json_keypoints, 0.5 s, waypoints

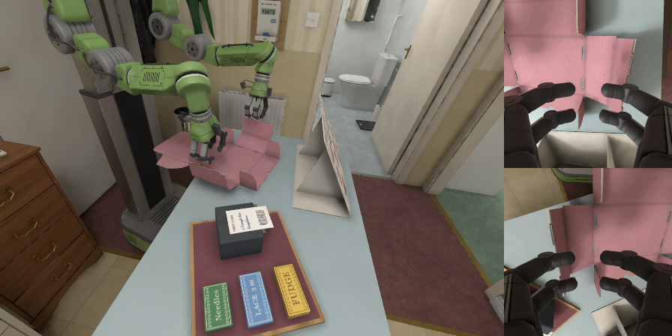R 498 -161 137, 0 24 -97, 0 97 24, 27, tips 18 -22 130, 18 22 131, -18 22 131, -18 -22 131. L 498 163 137, 0 -25 -97, -1 97 -25, 28, tips 18 22 131, 18 -22 131, -18 -22 131, -18 22 130. Base. Camera 867 -658 553, -32 73 -61, 89 45 6
{"right": {"points": [497.9, -189.2, 253.7, 497.9, -183.5, 131.5, 497.9, -137.8, 142.7], "thumb": [18.5, -21.6, 130.4], "index": [18.4, 21.5, 130.6], "middle": [-18.4, 21.7, 130.7], "ring": [-18.4, -21.5, 130.9]}, "left": {"points": [498.0, 192.6, 253.4, 497.4, 186.5, 131.2, 497.9, 139.9, 143.0], "thumb": [18.5, 21.9, 130.7], "index": [18.4, -22.2, 130.8], "middle": [-18.4, -22.3, 130.6], "ring": [-18.4, 22.3, 130.3]}, "base": [0.0, 0.0, 0.000]}

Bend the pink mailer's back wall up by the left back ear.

{"right": {"points": [390.0, -151.6, 241.7, 385.4, -151.3, 120.8, 385.2, -120.8, 124.8], "thumb": [18.5, -15.0, 130.4], "index": [18.4, 11.6, 130.6], "middle": [-18.4, 11.8, 130.7], "ring": [-18.4, -11.6, 130.9]}, "left": {"points": [500.8, 142.9, 258.5, 479.6, 147.6, 130.7, 520.7, 63.2, 158.2], "thumb": [18.5, 46.9, 146.5], "index": [18.4, -48.0, 146.8], "middle": [-18.4, -48.1, 147.0], "ring": [-18.4, 47.6, 146.7]}, "base": [0.1, 0.0, 0.000]}
